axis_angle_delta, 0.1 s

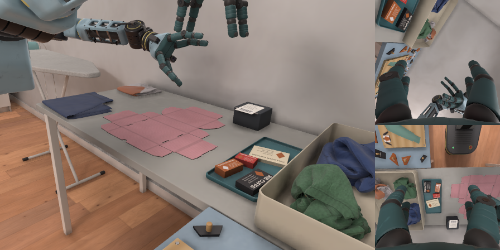R 363 -343 389, 0 0 -100, 0 100 0, 112, tips 19 -66 131, 19 66 131, -19 66 131, -19 -66 131. L 481 -187 299, 2 -97 -22, 57 -17 81, 112, tips 19 66 131, 19 -66 131, -19 -66 131, -19 66 131. Base. Camera -69 -676 404, 70 61 -38, 67 -74 5

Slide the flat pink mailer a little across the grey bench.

right position: 0.0 0.0 0.0
left position: 4.9 0.7 0.6; rotation: -0.51 0.48 0.71 33.7; index: 0.0 0.0 0.0; middle: 0.0 0.0 0.0
base: 0.0 0.0 0.0
